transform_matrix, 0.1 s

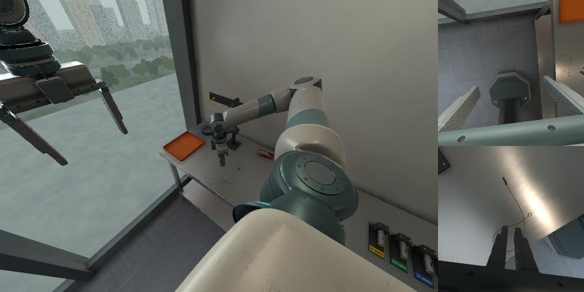R 405 -488 128, -6 -6 -100, -76 65 1, 14. L 515 -94 497, 0 0 -100, 0 -100 0, 128. Camera 106 -69 741, 44 -58 -69, -79 -61 0
right matrix: -0.649 -0.758 -0.065 0.405 -0.756 0.652 -0.056 -0.488 0.085 0.012 -0.996 0.128; gripper: 0.014
left matrix: 1.000 0.002 -0.002 0.515 0.002 -1.000 0.000 -0.094 -0.002 0.000 -1.000 0.497; gripper: 0.128

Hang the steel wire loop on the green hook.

right matrix: -0.876 -0.482 -0.031 0.385 -0.482 0.876 -0.013 -0.475 0.033 0.004 -0.999 0.085
left matrix: 1.000 0.002 0.000 0.515 0.002 -1.000 0.000 -0.095 0.000 0.000 -1.000 0.497
